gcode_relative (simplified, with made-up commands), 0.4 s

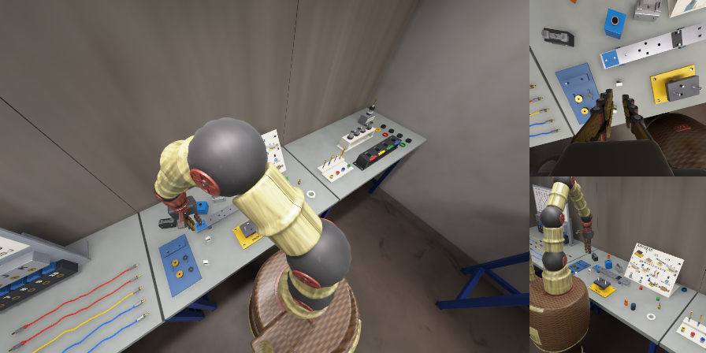R 483 227 1073, 0 -2 -100, -23 -97 2, 18. Base. Camera 40 153 1820, 52 -35 -78, -55 -84 0

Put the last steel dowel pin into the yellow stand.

G91 G1 X31.4 Y109.1 Z-5.2 A0.1 B0.2 C8.5 S18.5
